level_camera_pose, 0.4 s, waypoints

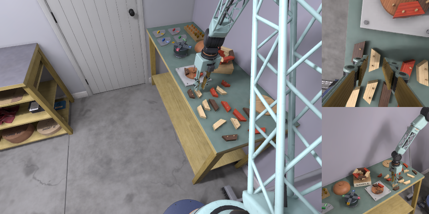R 265 720 748, 0 100 1, 95 0 30, 40. Base. Camera 795, 0 78 62, 100 0 0
R566680437500600501595500530040 B500500500

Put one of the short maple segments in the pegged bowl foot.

R567683435500600500595500531040
